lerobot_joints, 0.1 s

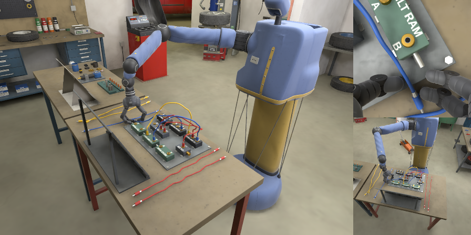R joints 98 42 -114 78 -63 19 161, 909 -340 14, 4 24 -97, 84 -53 -10, 30, tips 0 -25 159, 15 31 162, -15 24 160. Torso joints 690. Base. Camera 1507 854 830, -53 -68 -51, -79 61 1
{"j1.pos": 97.9, "j2.pos": 42.4, "j3.pos": -113.5, "j4.pos": 77.8, "j5.pos": -62.9, "j6.pos": 19.1, "j7.pos": 161.2, "grip.pos": 20, "thumb_x.pos": 0.0, "thumb_y.pos": -25.3, "thumb_z.pos": 158.7, "index_x.pos": 15.2, "index_y.pos": 30.9, "index_z.pos": 162.3, "middle_x.pos": -15.2, "middle_y.pos": 23.7, "middle_z.pos": 160.2, "t1.pos": 689.7, "forward.pos": 0.0, "left.pos": 0.0, "turn_left.pos": 0.0}

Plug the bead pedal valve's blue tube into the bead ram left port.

{"j1.pos": 97.8, "j2.pos": 42.4, "j3.pos": -113.5, "j4.pos": 77.7, "j5.pos": -63.0, "j6.pos": 19.3, "j7.pos": 161.5, "grip.pos": 17, "thumb_x.pos": 0.0, "thumb_y.pos": -25.2, "thumb_z.pos": 158.8, "index_x.pos": 15.2, "index_y.pos": 22.8, "index_z.pos": 159.9, "middle_x.pos": -15.2, "middle_y.pos": 24.3, "middle_z.pos": 160.1, "t1.pos": 689.8, "forward.pos": -0.1, "left.pos": 0.0, "turn_left.pos": 0.0}
